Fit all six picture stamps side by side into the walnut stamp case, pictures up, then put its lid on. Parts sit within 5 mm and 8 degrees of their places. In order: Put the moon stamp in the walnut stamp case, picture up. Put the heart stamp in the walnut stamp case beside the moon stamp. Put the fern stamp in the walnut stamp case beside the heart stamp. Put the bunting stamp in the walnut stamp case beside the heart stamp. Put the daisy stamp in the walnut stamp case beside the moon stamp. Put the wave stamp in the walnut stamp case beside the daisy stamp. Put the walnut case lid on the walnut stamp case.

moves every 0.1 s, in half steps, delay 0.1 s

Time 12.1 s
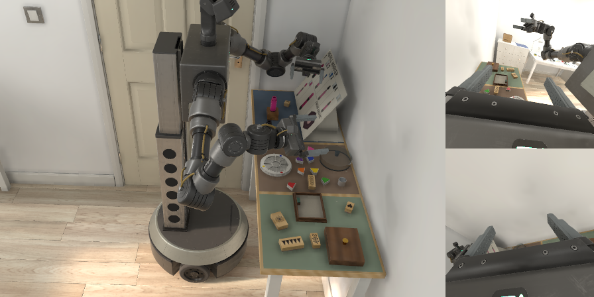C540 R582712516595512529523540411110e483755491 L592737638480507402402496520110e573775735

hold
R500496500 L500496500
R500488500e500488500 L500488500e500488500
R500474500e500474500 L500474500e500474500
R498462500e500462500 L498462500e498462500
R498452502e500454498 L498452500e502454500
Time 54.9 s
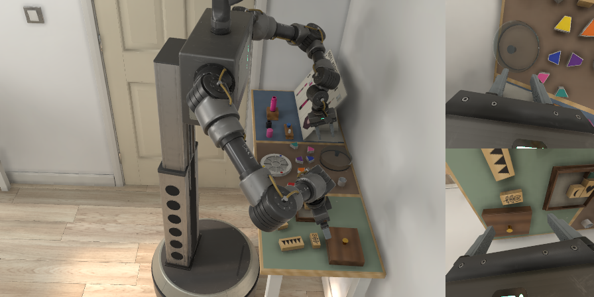C540 R594799496535593507486498599110e537717441 L620797618533594492406533502047e599712682

R492512489496508503500e509494502
R495506493e507494503
R497502496498502500500e504496501
hold
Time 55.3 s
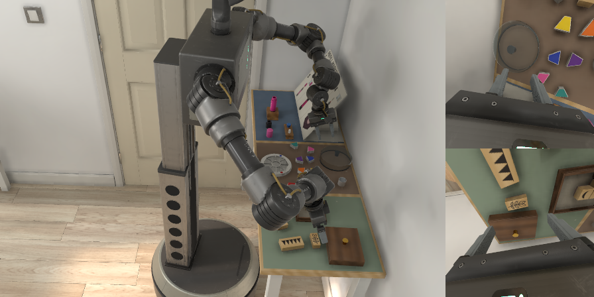C540 R592802494533594503492500600110e539715441 L620797618533594492406533502047e599712682

hold
R498508500500500500467
R498518500
R498528500
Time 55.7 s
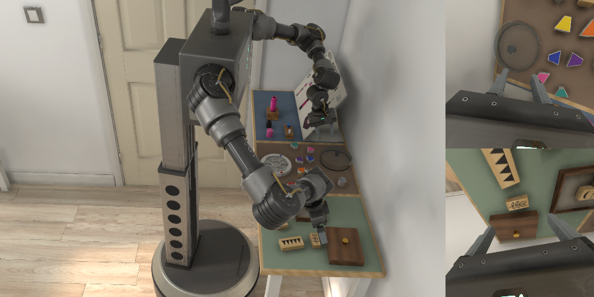C540 R592803494533594502493500600110e539716442 L620797618533594492406533502047e599712682

R498534502
R498544500500502500500
R498548500
R500544500
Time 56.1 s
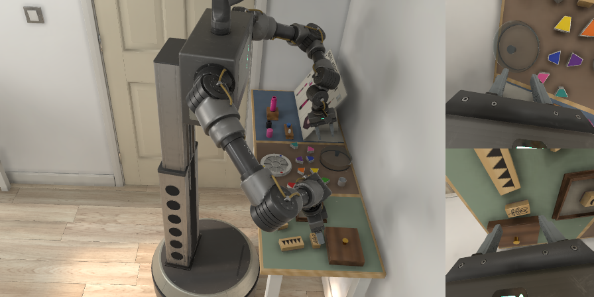C540 R592810494533594502493500600077e538719443 L620797618533594492406533502047e599712682

R498536502
R498524500
R500516500
R500508500502500500500
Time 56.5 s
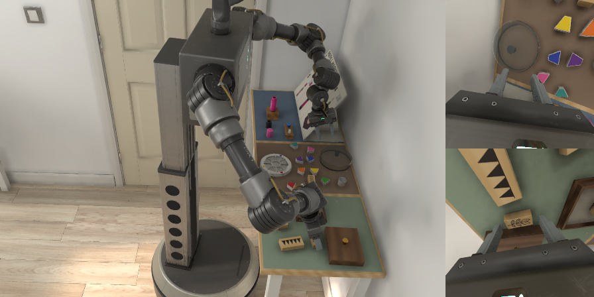C540 R592817494533594502493500600077e537724445 L620797618533594492406533502047e599712682

hold
hold
hold
R500500500500500500460
R500500500500500500460
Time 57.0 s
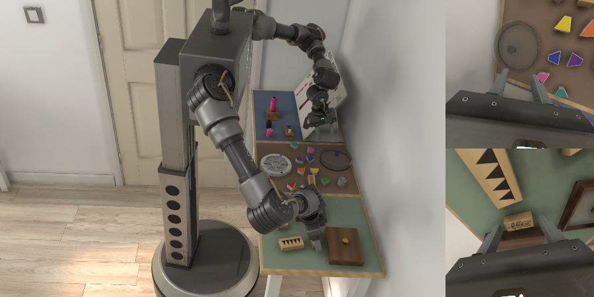C540 R592818494533594503493499600077e536724445 L620797618533594492406533502047e599712682

R500500500500500500460
R500500500500500500460
R500498500500500500460
R500498500500500500490
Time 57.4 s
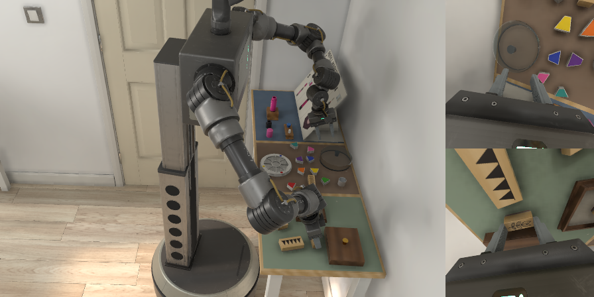C540 R592818494533594503493499600054e536724445 L620797618533594492406533502047e599712682

R500492500500500500490
R500482502500498500490
R499470508500496500500
R501466514498490500500
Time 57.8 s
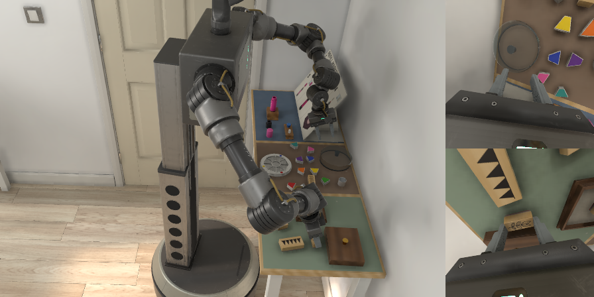C540 R592816494533594503493499600054e537723444 L620797618533594492406533502047e599712682

R500464522498482500500
R499464531500476500500
R499470539500470500500
R498482545500464500500e524486508
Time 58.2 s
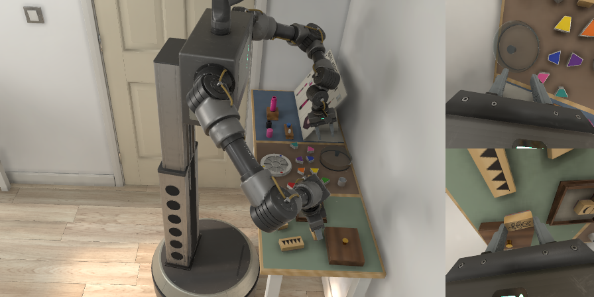C540 R592809499533594507479500598054e539720444 L620797618533594492406533502047e599712682

R497494549500460502500
R497496551500458502500
R497498551500460500500
R497496551502460500500
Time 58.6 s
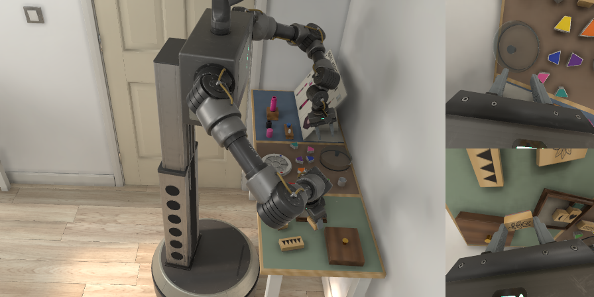C540 R591807508529595514456500590054e543719446 L620797618533594492406533502047e599712682

R497498551502460500500
R497496549500460500500
R495498552500458500500
R495498552500458500500
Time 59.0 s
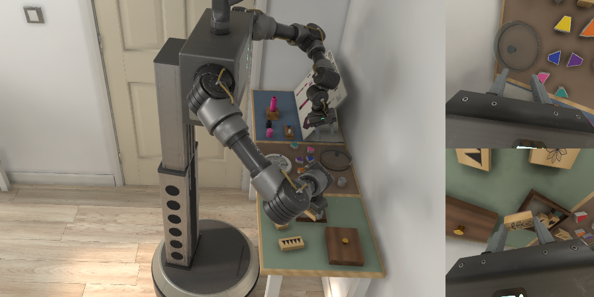C540 R591807518524594522433500574054e548719450 L620797618533594492406533502047e599712682

R497498549500460500500
R497496551500460500500
R495498552500460500500e539492534
R495500552500460500500e539492538
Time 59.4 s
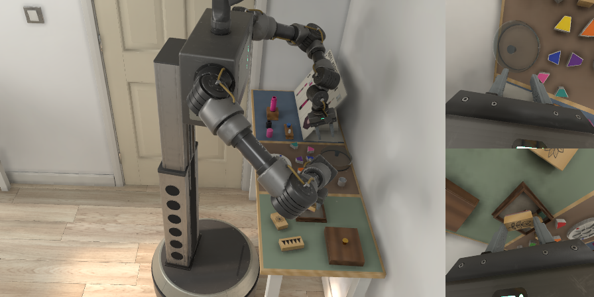C540 R590806529517594528414500552054e554720456 L620797618533594492406533502047e599712682

R496502554500458500500
R494504558500458500500
R496508558500462500500
R497508551500468500500
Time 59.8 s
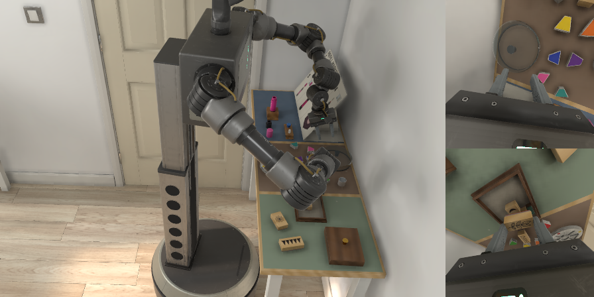C540 R589807540508594532403500525054e561719464 L620797618533594492406533502047e599712682

R498508543500474500500
R496506533500482500500
R498504521500488500500
R498502509
